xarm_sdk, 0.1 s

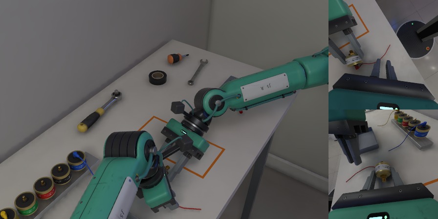R 605 -76 25, 15 80 -58, 98 -18 0, 44. L 534 -7 45, -21 -33 -92, -76 65 -6, 17. Camera 298 357 674, 44 -62 -65, -82 -57 0
right.set_servo_cartesian([605.2, -75.6, 25.3, -179.6, -54.8, 79.0])
right.set_gripper_position(337)
left.set_servo_cartesian([533.9, -7.4, 44.6, -176.1, -22.9, -132.0])
left.set_gripper_position(131)

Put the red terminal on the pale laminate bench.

right.set_servo_cartesian([605.2, -75.4, 25.3, -179.7, -54.7, 79.1])
right.set_gripper_position(261)
left.set_servo_cartesian([561.5, 3.4, 49.2, -175.0, -26.3, -124.6])
